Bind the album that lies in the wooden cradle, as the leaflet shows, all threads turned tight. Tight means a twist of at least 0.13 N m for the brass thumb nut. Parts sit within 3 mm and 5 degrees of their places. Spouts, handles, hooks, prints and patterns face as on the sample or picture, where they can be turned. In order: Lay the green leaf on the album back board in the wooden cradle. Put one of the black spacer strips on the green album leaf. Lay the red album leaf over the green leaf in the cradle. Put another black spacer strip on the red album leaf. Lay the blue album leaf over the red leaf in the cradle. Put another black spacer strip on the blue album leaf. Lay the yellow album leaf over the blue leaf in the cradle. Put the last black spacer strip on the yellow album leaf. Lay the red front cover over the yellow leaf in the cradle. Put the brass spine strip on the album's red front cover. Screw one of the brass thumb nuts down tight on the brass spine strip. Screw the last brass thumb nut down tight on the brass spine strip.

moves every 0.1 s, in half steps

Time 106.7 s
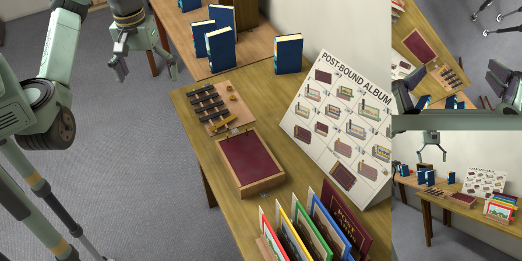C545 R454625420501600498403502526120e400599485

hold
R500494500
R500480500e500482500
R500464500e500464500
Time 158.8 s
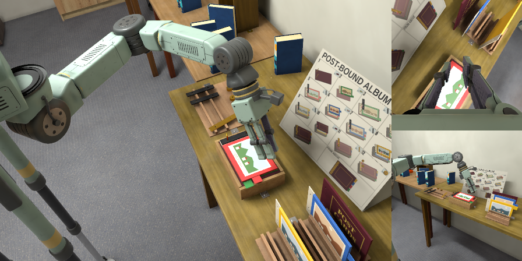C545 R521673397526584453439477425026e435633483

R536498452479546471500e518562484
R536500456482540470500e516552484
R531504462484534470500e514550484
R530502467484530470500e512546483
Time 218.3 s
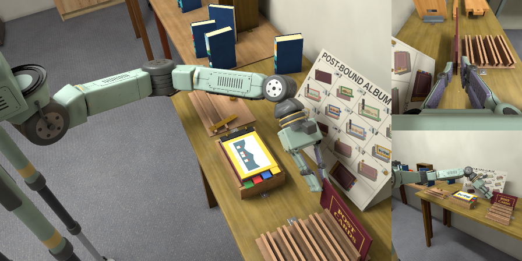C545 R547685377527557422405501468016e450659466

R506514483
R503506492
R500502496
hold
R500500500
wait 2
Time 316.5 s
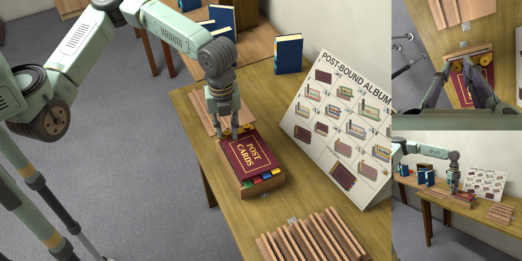C545 R495679424499600500599501516027e428606483

R500498498500410500500
R500500500500454500500
hold
hold
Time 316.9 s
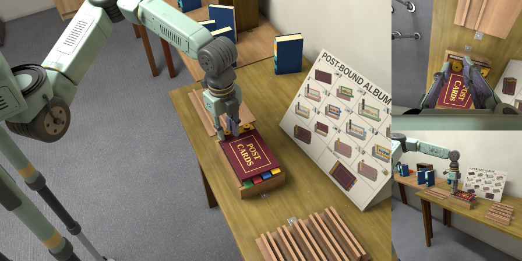C545 R495679424500600500584500554027e427603482

hold
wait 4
R500500500500500500473
hold
hold
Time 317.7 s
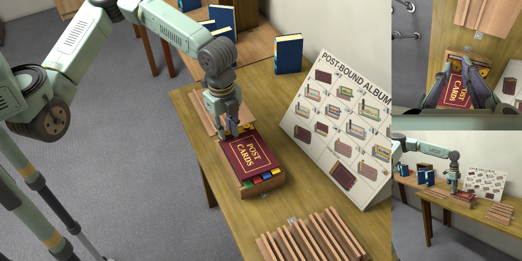C545 R495679424500600500584500554022e427603482

hold
hold
hold
hold
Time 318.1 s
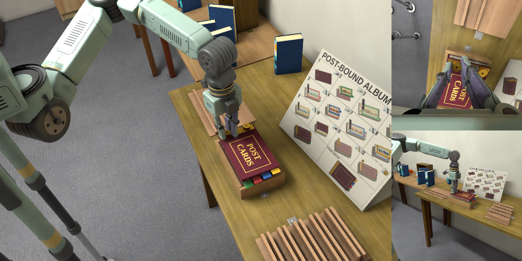C545 R495679424500600500584500554019e427603482

hold
R500500500500524500500
R500500500500570500500
R500500500500604500500
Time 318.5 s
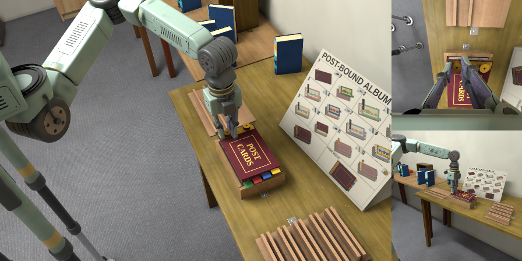C545 R495679424499600500597501524019e427604482

R500500500498616500500e502538512
R500500500498618500500
R500500498498618500500
R500500498500620500500
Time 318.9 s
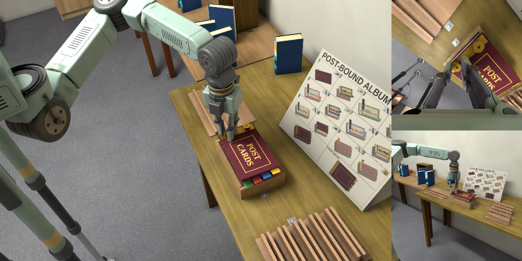C545 R495679424500600500582500443019e428611485

R500500500500618500500
R500502498498618500500
R498502498498618500500
R500500500498620500500
